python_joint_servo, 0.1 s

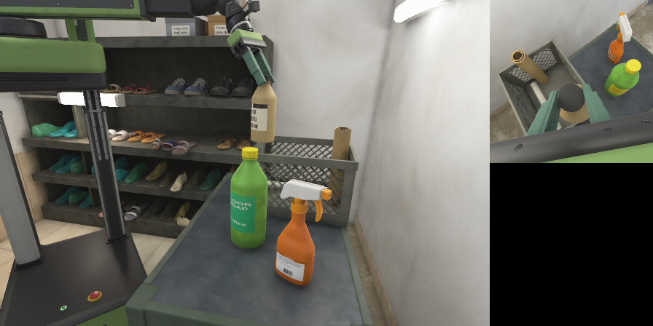R joints -58 103 -23 -64 44, 516 576 402, 53 18 -83, 33 -94 1, 36. Torso joints 766. Camera 1139 105 425, -79 51 -33, 54 84 1
arm.servo_j([-1.014, 0.103, -0.406, -1.120, 0.770])
arm.gripper.move(0.036)
torso.move(0.766)

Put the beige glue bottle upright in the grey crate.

arm.servo_j([-0.998, 0.157, -0.313, -1.052, 0.569])
arm.gripper.move(0.000)
